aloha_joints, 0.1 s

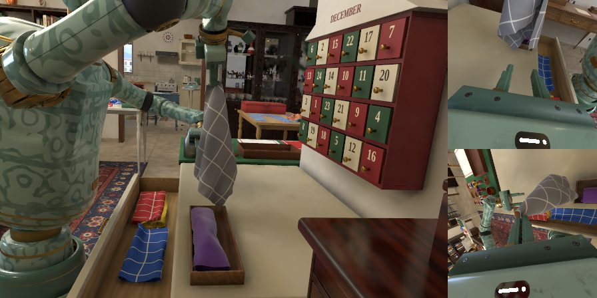R joints 131 34 -90 106 142 -74 91, 488 -9 1112, 9 58 -81, 7 -81 -58, 4. L joints 62 64 -64 105 152 -61 -65, 488 170 868, 0 -91 -42, -100 1 -1, 38. Torso joints 224. Base. Camera 414 -885 1118, 12 97 -21, 99 -11 6
[1.083, 1.125, -1.118, 1.833, 2.647, -1.072, -1.130, 0.34, 2.294, 0.602, -1.567, 1.856, 2.472, -1.288, 1.591, 0.03, 0.224, 0.000, 0.000, 0.000]

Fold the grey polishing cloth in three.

[1.089, 1.105, -1.118, 1.810, 2.662, -1.100, -1.132, 0.29, 2.293, 0.602, -1.567, 1.855, 2.472, -1.288, 1.590, 0.05, 0.224, 0.000, 0.000, 0.000]
